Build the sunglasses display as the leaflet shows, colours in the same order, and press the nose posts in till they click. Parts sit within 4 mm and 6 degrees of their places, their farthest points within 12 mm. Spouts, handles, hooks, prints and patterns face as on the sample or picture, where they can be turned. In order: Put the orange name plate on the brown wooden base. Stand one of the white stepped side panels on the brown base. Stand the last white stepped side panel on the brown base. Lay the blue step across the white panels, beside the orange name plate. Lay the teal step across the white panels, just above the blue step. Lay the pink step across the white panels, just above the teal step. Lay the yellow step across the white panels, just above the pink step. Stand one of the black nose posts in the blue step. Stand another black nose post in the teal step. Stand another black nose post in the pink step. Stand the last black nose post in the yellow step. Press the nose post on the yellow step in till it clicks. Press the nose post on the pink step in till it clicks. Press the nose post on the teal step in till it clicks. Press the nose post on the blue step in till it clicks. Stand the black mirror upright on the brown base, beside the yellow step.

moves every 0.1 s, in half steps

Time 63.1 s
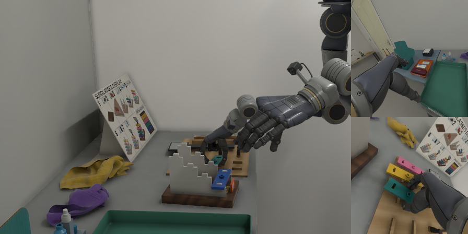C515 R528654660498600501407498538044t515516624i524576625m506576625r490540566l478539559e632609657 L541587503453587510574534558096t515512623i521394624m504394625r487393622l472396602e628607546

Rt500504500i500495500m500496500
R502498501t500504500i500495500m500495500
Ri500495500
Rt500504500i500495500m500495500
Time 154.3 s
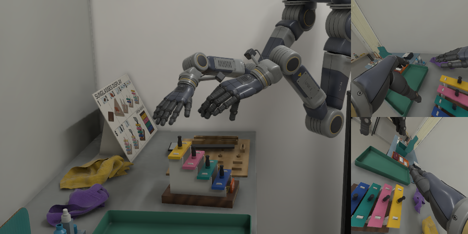C515 R498606609487597479459476412026t558603574i526638603m504649607r483637606l459615593e571583691 L525587572453587510575534558096t515512623i521394624m504394625r487393622l472396602e612607615

Rt490471514i491431526m500410504r504433510l507462512
Rt479458510i495424514m502406466r507407478l516429492
Rt468454499i499442501m502439453r506428451l516433468
Rt474466494i500472496r504467454l508460460
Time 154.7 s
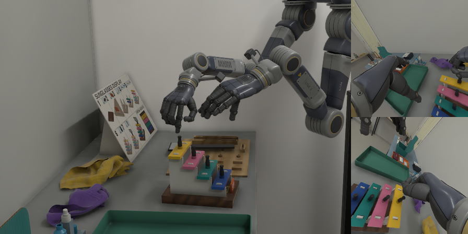C515 R498606609487597479459476412000t538564587i517559627m505546590r489545592l472548589e571583691 L525587572453587510575534558096t515512623i521394624m504394625r487393622l472396602e612607615

Rt486483495m501497489
Rt494494498m500499494r500499493l504499492
R502500505t498499499i500497499m500500495r500500495l502500495
R499506510496500499500t498498499l501501496
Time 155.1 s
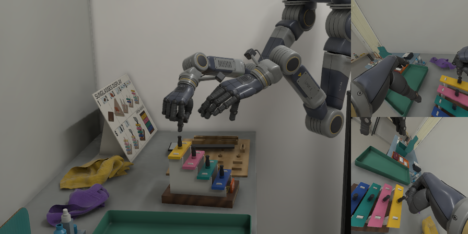C515 R498606609487597479459476412000t523545583i517549625m506543576r490540568l477538563e571583691 L525587572453587510575534558096t515512623i521394624m504394625r487393622l472396602e612607615

R497512514492500497500i500499500
R498516512t499500498
R501518509496498499500
R504524506
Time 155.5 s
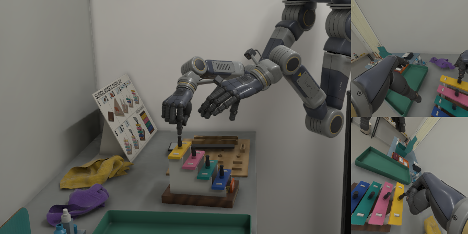C515 R498610611489596475459473413000t522544581i517548625m506543575r490540566l478539560e572585693 L525587573453587510575534558096t515512623i521394624m504394625r487393622l472396602e612607615

R504532506t499500500
R508544507
R509556510
R507558509i500498499
